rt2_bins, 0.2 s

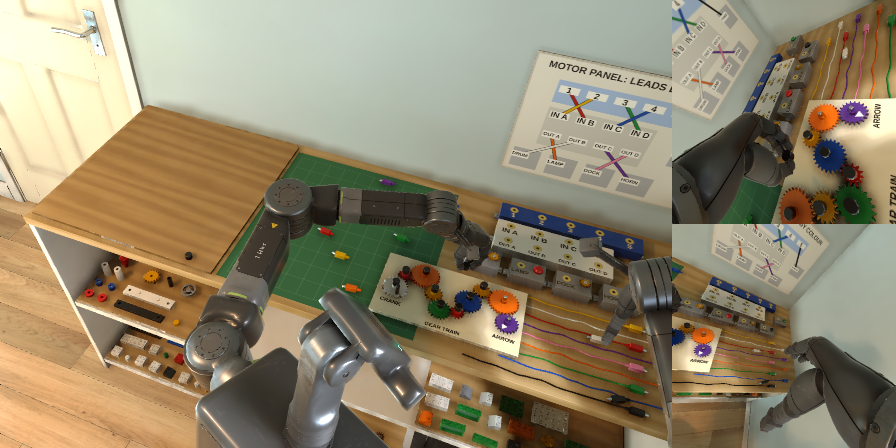R 565 -216 324, 0 0 -100, 100 0 0, 96, tips 15 -12 123, 21 106 124, 4 106 125, -13 107 122, -28 104 102. L 657 108 99, 0 0 -100, -94 35 0, 12, tips 15 -33 124, 23 -60 125, 6 -59 125, -10 -42 58, -21 -41 53. Base. Camera -156 -222 1058, 51 47 -72, 71 -71 4

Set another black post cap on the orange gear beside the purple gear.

0 128 128 128 128 128 128 0 128 128 128 128 128 128 128 128 128 128 128 128 128 128 128 140 93 127 127 129 117 255 128 126 127 128 128 128 128 128 128 128 128 128 128 128 128 128 128 128
